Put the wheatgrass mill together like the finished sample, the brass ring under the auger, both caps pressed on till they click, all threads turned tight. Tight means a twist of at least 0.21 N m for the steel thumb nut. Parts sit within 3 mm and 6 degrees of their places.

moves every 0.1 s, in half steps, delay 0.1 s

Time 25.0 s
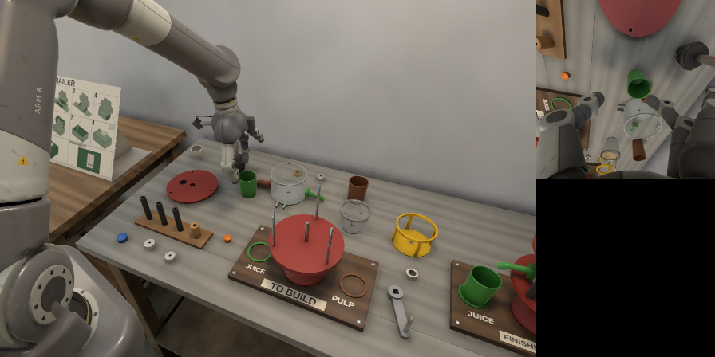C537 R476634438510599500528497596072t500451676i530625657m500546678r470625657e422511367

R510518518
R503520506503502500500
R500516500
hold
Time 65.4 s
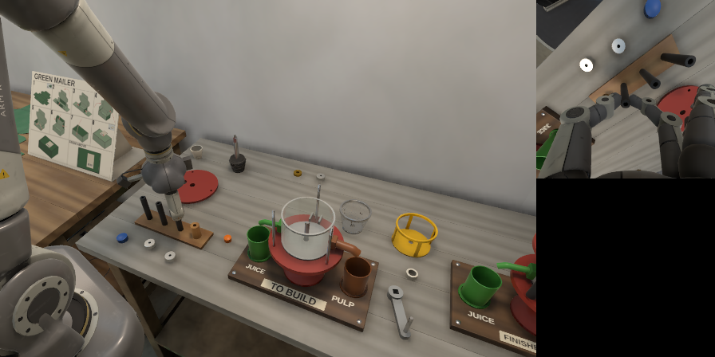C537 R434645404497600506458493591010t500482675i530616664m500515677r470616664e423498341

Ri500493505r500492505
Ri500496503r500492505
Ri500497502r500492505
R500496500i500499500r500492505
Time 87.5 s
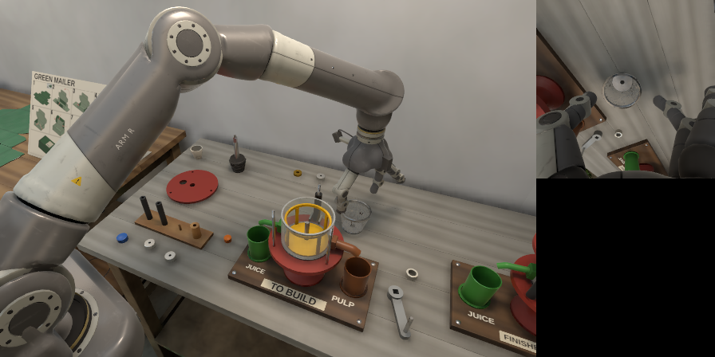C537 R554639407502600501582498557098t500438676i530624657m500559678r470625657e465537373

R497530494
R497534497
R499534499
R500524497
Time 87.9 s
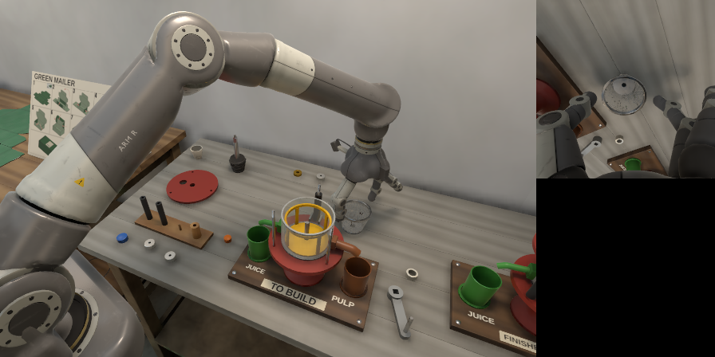C537 R553647406502600501582498557098t500438676i530624657m500559678r470625657e467540374

R500514497
hold
hold
hold
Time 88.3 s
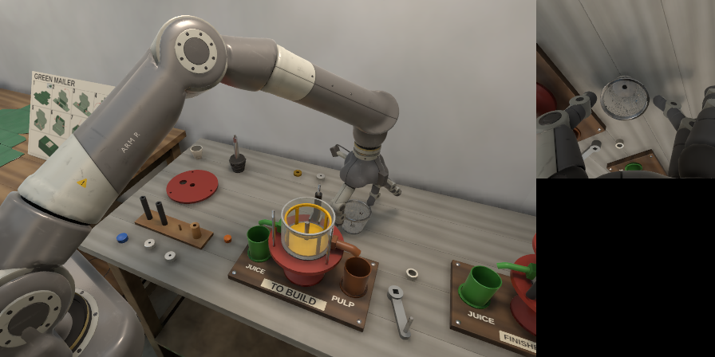C537 R553649406502600501582498557098t500438676i530624657m500559678r470625657e467540374

Rt500505500m500495500
hold
Rm500495500
Rt500503500m500495500
Rm500495500
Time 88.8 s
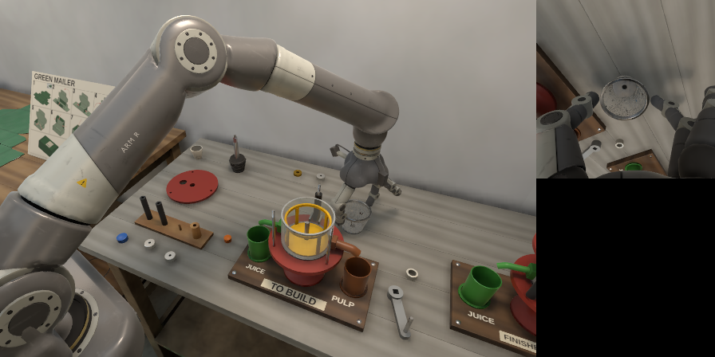C537 R553649406502600501582498557089t500442676i530624657m500554678r470625657e467540374

Rt500502500m500495500
Rt500505500m500495500
Rt500505500m500495500
Rt500505500m500495500
Rt500502500m500497499
Rt500505500i500496504m500491499r500497502
Rt500509500i500493506m500485498r500493506
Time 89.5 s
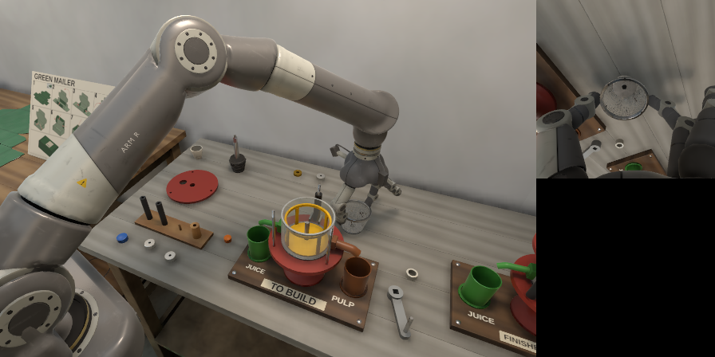C537 R553649406502600501582498557079t500446676i530624657m500548678r470625657e467540374

Rt500510499i500493506m500484498r500493506
R500500500t500512499i500492506m500484498r500492506
Ri500492506r500492506
Ri500492506r500492506
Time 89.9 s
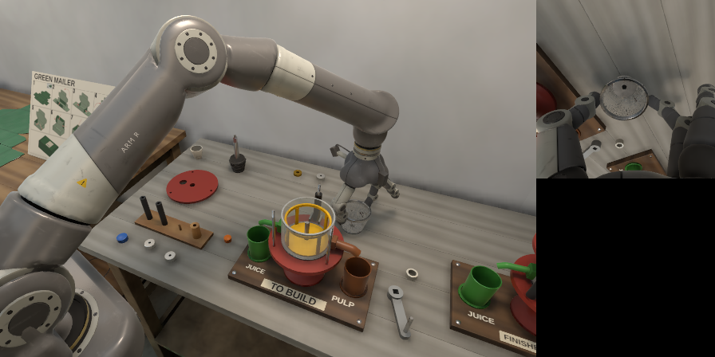C537 R553649406502600501582498557076t500447676i530616664m500547678r470615665e467540374

R500500500i500492505r500492505
R500496500i500492505r500492505
R500486500i500493504r500493504
R500464500i500493504r500493504
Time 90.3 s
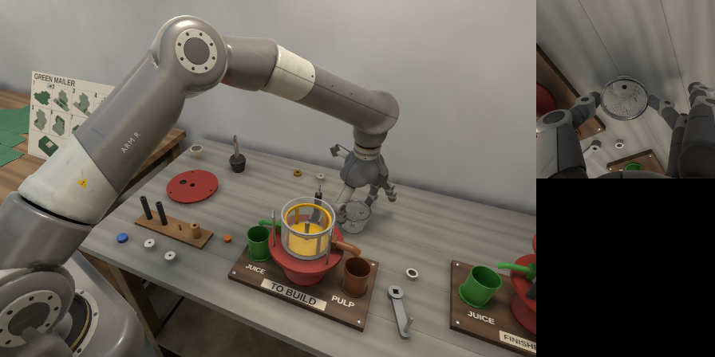C537 R553649406502600501582498557076t500447676i530607670m500547678r470607671e467540374

R500432500
R500406500i500495502r500495502e482468487
R500394500e480466486
R499392501i500497501r500497501e486468483
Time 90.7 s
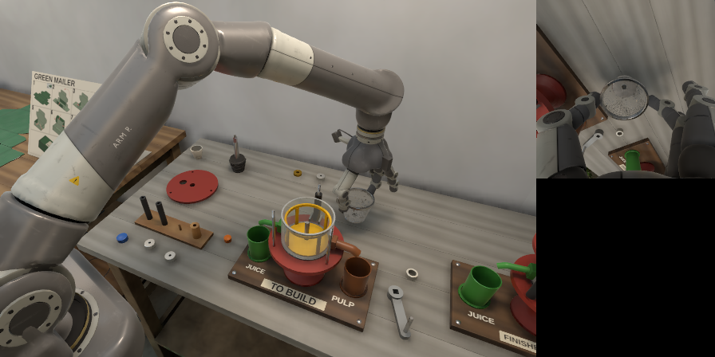C537 R553635406502600501582498557076t500447676i530600674m500547678r470600674e464535372

R500390500i500496501r500496501e489470480
R494390494e487470479
R484390484
R467394468
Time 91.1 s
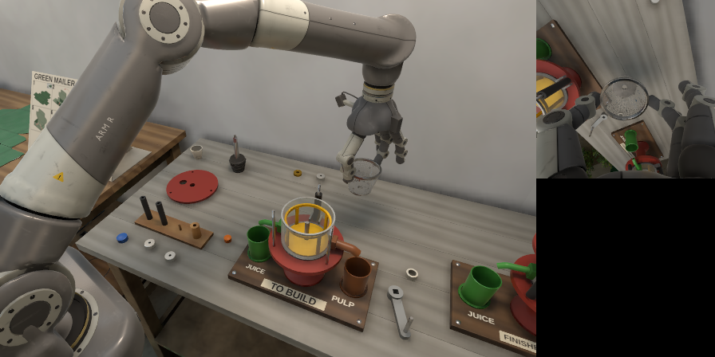C537 R552608405502600501582497557076t500447676i530594676m500547678r470594676e459525366

R445404445
R426426427
R413454417
R409482413
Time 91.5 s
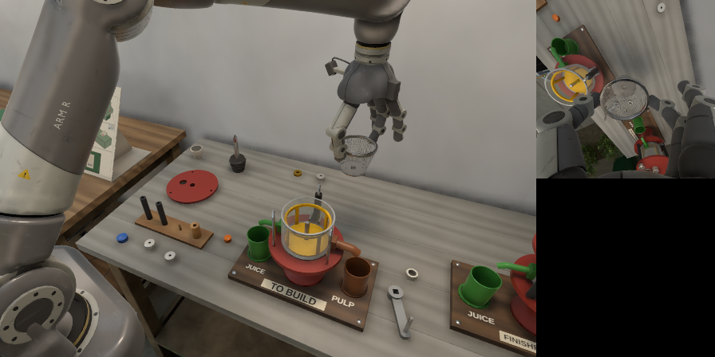C537 R542591395503600502582497557076t500447676i530594676m500547678r470594676e449512357

R409498410
R418512418
R432530435
R455548458
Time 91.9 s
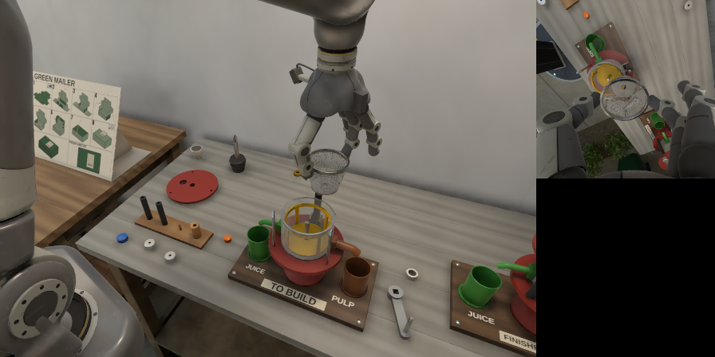C537 R523589376503600502582497556076t500447676i530594676m500547678r470594676e432498338

R476558479
R491550492e501504516
R497534497
R497514500
